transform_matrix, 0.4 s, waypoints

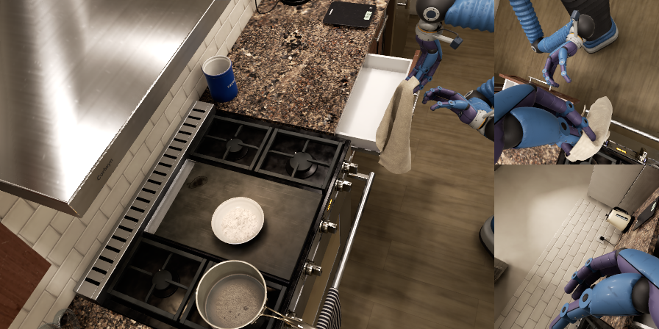R 662 -260 1156, 91 -21 35, -23 -97 0, 37, tips 15 15 144, 23 68 142, 6 68 142, -11 68 138. L 804 -193 1353, 61 18 -77, 73 24 64, 0, tips 13 -37 144, 23 -45 142, 5 -48 143, -11 -42 138. Camera 1418 565 2310, -9 -61 -79, -92 36 -17
right matrix: -0.345 -0.230 0.910 0.662 0.083 -0.973 -0.214 -0.260 0.935 0.002 0.355 1.156; gripper: 0.037; thumb: 0.015 0.015 0.144; index: 0.023 0.068 0.142; middle: 0.006 0.068 0.142; ring: -0.011 0.068 0.138
left matrix: -0.302 0.732 0.611 0.804 0.953 0.243 0.180 -0.193 -0.017 0.637 -0.771 1.353; gripper: 0.000; thumb: 0.013 -0.037 0.144; index: 0.023 -0.045 0.142; middle: 0.005 -0.048 0.143; ring: -0.011 -0.042 0.138

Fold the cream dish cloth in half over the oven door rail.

right matrix: -0.377 -0.231 0.897 0.661 0.087 -0.973 -0.214 -0.226 0.922 -0.003 0.387 1.159; gripper: 0.038
left matrix: -0.529 0.665 0.527 0.804 0.849 0.414 0.329 -0.198 0.000 0.621 -0.784 1.358; thumb: 0.017 -0.064 0.139; index: 0.019 -0.031 0.135; middle: 0.005 -0.038 0.138; ring: -0.011 -0.043 0.138
